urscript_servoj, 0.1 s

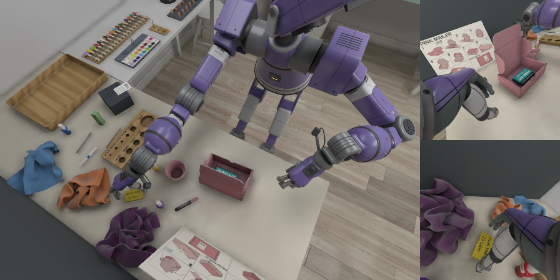R joints 88 8 -14 41 -10 -70 56, 741 -276 824, 9 8 -99, 67 -74 0, 87, tips 15 -4 125, 24 98 126, 6 98 126, -10 40 66. L joints 32 63 0 135 68 -70 34, 414 210 913, -7 -30 -95, -97 25 0, 31, tips 15 -24 124, 24 -70 125, 6 -71 125, -10 -40 66. Torso joints 382. Base. Camera 789 129 1700, -41 -26 -88, -51 86 -2
servoj([1.5348, 0.1420, -0.2361, 0.7237, -0.1663, -1.2214, 0.9692]) # right
rq_move(24) # right
set_thumb([0.015, -0.004, 0.125]) # right
set_index([0.024, 0.098, 0.126]) # right
set_middle([0.006, 0.098, 0.126]) # right
set_ring([-0.010, 0.040, 0.066]) # right
servoj([0.5621, 1.0980, -0.0040, 2.3534, 1.1802, -1.2173, 0.5910]) # left
rq_move(171) # left
set_thumb([0.015, -0.024, 0.124]) # left
set_index([0.024, -0.070, 0.125]) # left
set_middle([0.006, -0.071, 0.125]) # left
set_ring([-0.010, -0.040, 0.066]) # left
set_torso([0.382])
set_base([0.000, 0.000, 0.0000])

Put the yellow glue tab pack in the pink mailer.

servoj([1.5637, 0.1272, -0.2476, 0.6105, -0.1837, -1.1507, 0.9883]) # right
set_ring([-0.010, 0.041, 0.065]) # right
rq_move(172) # left
